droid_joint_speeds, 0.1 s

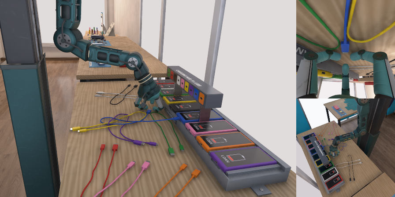R joints 21 -14 96 -2 -48 -130, 366 -40 9, 25 40 -88, -50 83 24, 27, tips 0 -22 137, 19 11 137, -19 11 136. Torso joints 825. Base. Camera 61 -925 412, 29 89 -36, 95 -30 4

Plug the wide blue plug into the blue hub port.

[0.36, 0.03, -0.08, 0.40, 0.03, -0.56, 0.82, 0.000, 0.000, 0.000, 0.000, 0.000, 0.000, 0.000, 0.000, 0.000, 0.000, 0.000, 0.000, 0.00]
